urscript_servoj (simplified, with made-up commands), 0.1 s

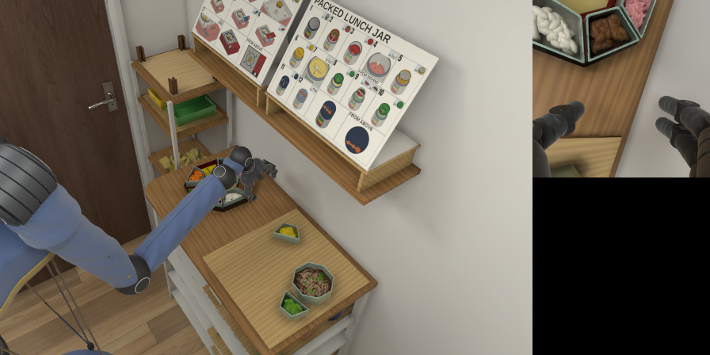R joints 16 2 11 96 1 -83 -3, 876 -386 114, 48 -8 -87, 86 -14 49, 94, tips 0 -59 176, 15 58 178, -15 58 178. Torso joints 931. Base. Camera -258 -966 1369, 65 32 -69, 48 -88 4
servoj([0.2806, 0.0413, 0.1873, 1.6726, 0.0172, -1.4411, -0.0475])
rq_move(97)
set_thumb([0.000, -0.059, 0.176])
set_index([0.015, 0.058, 0.178])
set_middle([-0.015, 0.058, 0.178])
set_torso([0.931])
set_base([0.000, 0.000, 0.0000])

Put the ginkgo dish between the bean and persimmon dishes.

servoj([0.2797, 0.0692, 0.2631, 1.6758, -0.0755, -1.5226, -0.1491])
rq_move(96)
set_thumb([0.000, -0.060, 0.176])
set_base([0.000, 0.000, -0.0005])
